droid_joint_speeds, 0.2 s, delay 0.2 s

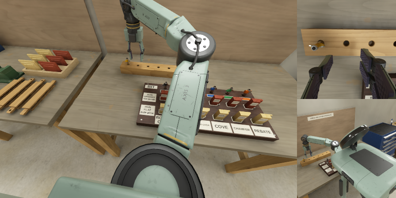R joints 19 111 -88 67 -72 100 49, 807 170 123, 0 -1 -100, 1 -100 1, 53. Torso joints 608. Base. Head 9 52. Camera 231 11 472, 61 9 -78, 15 -99 0

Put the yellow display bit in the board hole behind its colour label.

[-0.27, -0.02, -0.06, -0.30, -0.04, 0.03, -0.04, 0.56, 0.000, 0.000, 0.000, 0.00, 0.00, 0.00]
